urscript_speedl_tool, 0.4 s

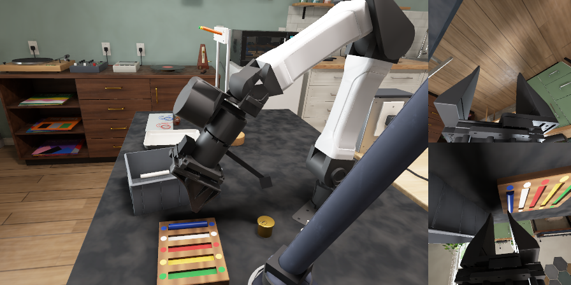R -26 327 434, -53 85 -7, 18 4 -98, 30. L -385 254 313, 0 100 1, -73 1 -68, 75. Camera 381, 1 41 91, 100 -3 0

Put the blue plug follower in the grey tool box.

speedl(in_tool([-0.020, 0.051, 0.049, -0.05, -0.18, 0.03]), a=5) # right
rq_move(153) # right
speedl(in_tool([0.000, 0.000, 0.000, 0.00, 0.00, 0.00]), a=5) # left
rq_move(0) # left
